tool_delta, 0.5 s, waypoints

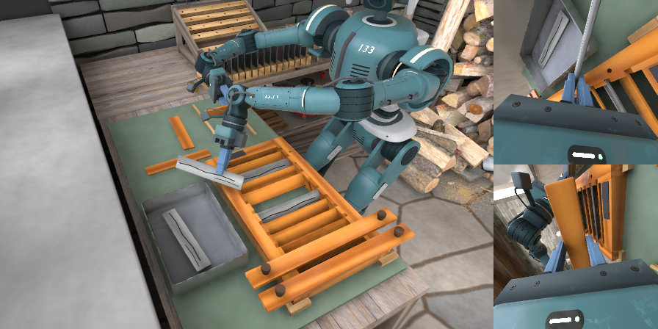R -53 565 934, 44 30 -85, -13 95 27, 39. L -72 632 706, -26 80 -54, 37 60 71, 6. Base. Camera 1544, 0 66 76, 100 0 0

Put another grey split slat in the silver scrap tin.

R500500500500500500490 L457387592495525533494 B500500500
